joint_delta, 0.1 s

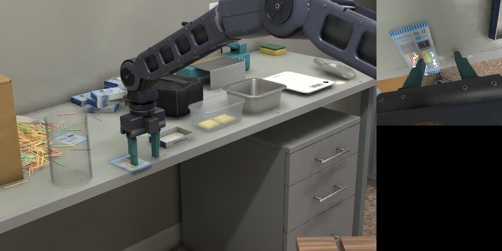R joints -39 70 11 50 -12 61 4, 846 598 14, 0 0 -100, 71 -71 0, 60. Camera -643 416 648, 94 4 -35, 4 -100 -3

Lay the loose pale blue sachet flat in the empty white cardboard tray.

R501492499517499491502500
